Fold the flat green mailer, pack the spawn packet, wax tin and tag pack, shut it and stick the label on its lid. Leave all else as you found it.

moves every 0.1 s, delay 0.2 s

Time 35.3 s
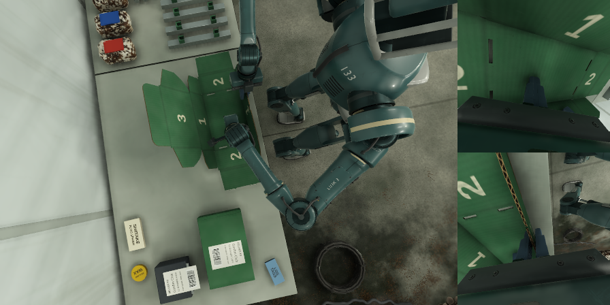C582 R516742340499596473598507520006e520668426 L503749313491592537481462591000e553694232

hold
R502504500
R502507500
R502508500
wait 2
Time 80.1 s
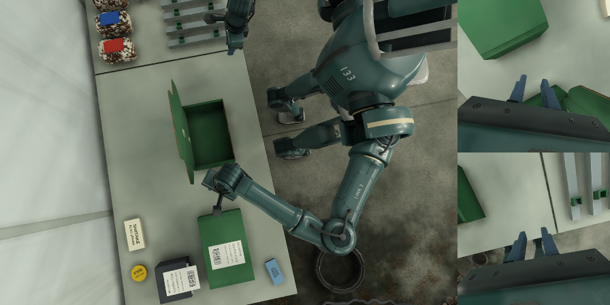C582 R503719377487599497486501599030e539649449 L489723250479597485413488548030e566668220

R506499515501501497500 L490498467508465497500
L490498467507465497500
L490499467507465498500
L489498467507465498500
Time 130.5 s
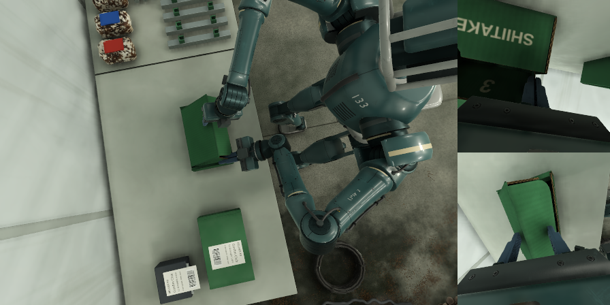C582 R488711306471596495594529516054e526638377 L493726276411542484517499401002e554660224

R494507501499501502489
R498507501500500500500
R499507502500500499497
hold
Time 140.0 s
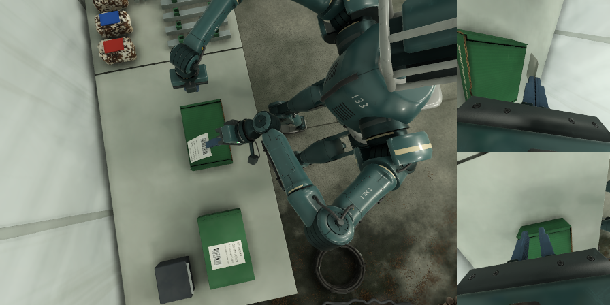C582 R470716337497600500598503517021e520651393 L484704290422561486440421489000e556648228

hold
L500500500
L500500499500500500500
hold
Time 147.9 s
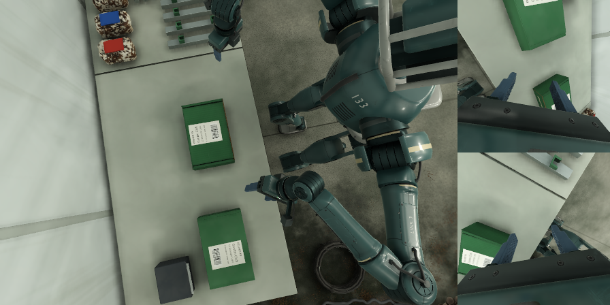C582 R500708369500600500565500576070e540649432 L523708247450586492418456537070e601655197

hold
hold
hold
hold
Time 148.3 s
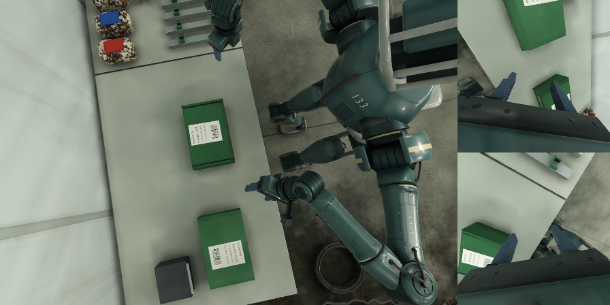C582 R500708369500600500565500576070e540649432 L523708247450586492418456537070e601655197

done
